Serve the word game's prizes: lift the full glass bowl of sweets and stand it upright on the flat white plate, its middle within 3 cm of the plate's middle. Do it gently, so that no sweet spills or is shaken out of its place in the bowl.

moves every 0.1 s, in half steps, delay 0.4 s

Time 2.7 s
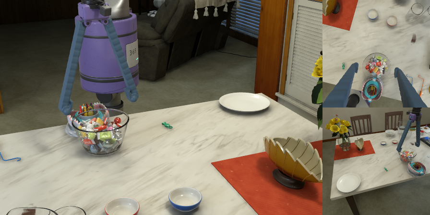C523 R453630548499600501411500455190e448458633

R498498499500500500500
R500498500
hold
hold
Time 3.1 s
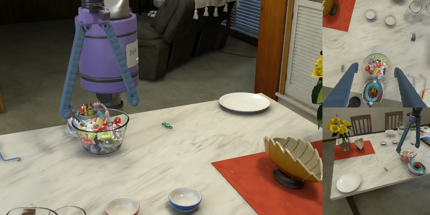C523 R453633548500600500410500457190e448459632

R497496501
R497494501
hold
hold
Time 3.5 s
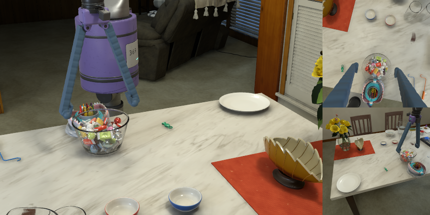C523 R453633548500600500410500457190e448459632

hold
R498504499
R498512499
R498524499
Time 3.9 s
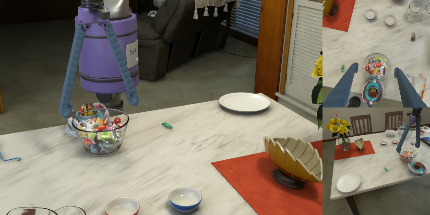C523 R453632548500600500410500457190e448458632

R498534499
R499534497
R498528499
R499518502
